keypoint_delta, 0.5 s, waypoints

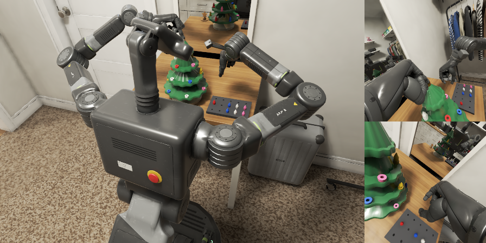R 131 633 946, -19 98 5, 12 -3 99, 13, tips 15 27 124, 15 67 125, 7 43 72, -10 40 63, -22 39 58. L -35 478 985, 57 81 -15, -78 48 -40, 0, tips 21 -44 80, 17 -50 125, 6 -44 74, -10 -40 66, -22 -39 60. Base. Camera 1596, -5 70 71, 100 7 0

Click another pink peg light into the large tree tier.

R578557428497501501514502506t500501500i500500500m500500502r500501502l500500500 L502507501498501499498501499t499500500i500498500m500500500r500500500l500500500 B500499500
